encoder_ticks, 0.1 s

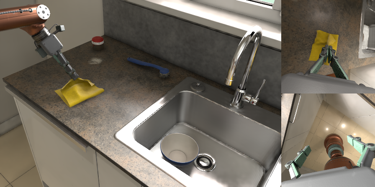R joints 107 40 -72 83 -72 98 -112, 510 14 1150, 0 0 -100, 0 -100 0, 138. L joints 119 127 -132 62 127 -66 -18, 278 904 990, 48 -4 -87, 51 -80 32, 2. Torso joints 390. Camera 443 2 1580, 10 79 -61, 99 -9 4
3265,2498,1224,2992,1223,3161,771,138,3406,3499,549,2752,3498,1297,1846,2,390

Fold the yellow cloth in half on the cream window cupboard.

3266,2497,1224,2990,1224,3163,771,138,3464,3477,467,2677,3539,1284,1792,0,389
